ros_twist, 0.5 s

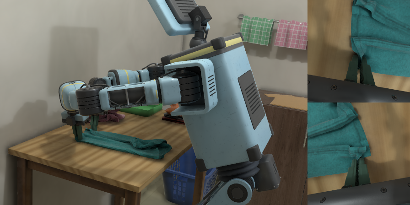R 576 -10 815, -8 19 -98, 100 0 -8, 3. L 570 125 817, -8 -19 -98, -100 -1 8, 7. Base. Camera -384 1580 1461, 37 -89 -26, -91 -41 8

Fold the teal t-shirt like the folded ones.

right_twist: {linear: {x: -0.027, y: 0.002, z: 0.055}, angular: {x: 0.00, y: -0.10, z: 0.00}}
right_gripper: {position: 0.002}
left_twist: {linear: {x: -0.025, y: 0.000, z: 0.057}, angular: {x: 0.01, y: -0.10, z: 0.00}}
left_gripper: {position: 0.001}
cmd_vel: {linear: {x: 0.000, y: 0.000}, angular: {z: 0.000}}
